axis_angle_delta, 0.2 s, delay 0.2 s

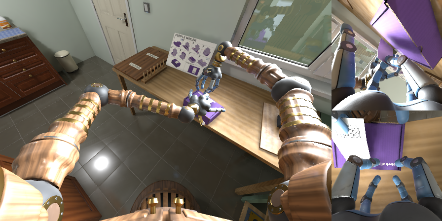R 793 -285 935, -23 25 -94, 97 -1 -24, 63, tips 0 -41 179, 41 5 179, 0 41 179, -41 0 179. L 654 -263 970, 70 -59 -40, -27 30 -91, 0, tips 0 7 178, 123 0 175, 0 -8 179, -116 0 177. Base. Head 0 52. Camera 115 -2 1557, 61 0 -79, 0 -100 0

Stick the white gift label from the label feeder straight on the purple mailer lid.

right position: -5.7 -2.2 3.0; rotation: -0.07 0.07 -0.99 1.5; gripper: 6.2; thumb: 0.0 0.1 -0.1; index: -0.1 -0.5 -0.1; middle: 0.0 0.1 0.0; ring: 0.0 0.0 0.0
left position: -0.3 0.4 -1.3; rotation: 0.76 0.59 -0.28 1.9; thumb: 0.0 -1.0 -0.6; index: 0.6 0.0 -0.4; middle: 0.0 1.5 -0.9; ring: 0.0 0.0 0.0
base: 0.0 0.0 0.0
head: -0.1 0.0
